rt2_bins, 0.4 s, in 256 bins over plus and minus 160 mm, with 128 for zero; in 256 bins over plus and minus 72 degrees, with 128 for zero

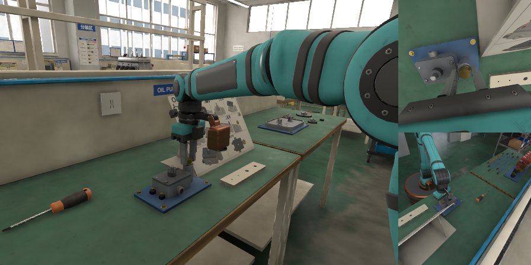R 709 -368 89, 0 0 -100, -5 -100 0, 32. Camera 289 212 390, 53 -80 -28, -83 -56 4

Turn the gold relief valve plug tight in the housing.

0 128 128 128 128 128 197 180
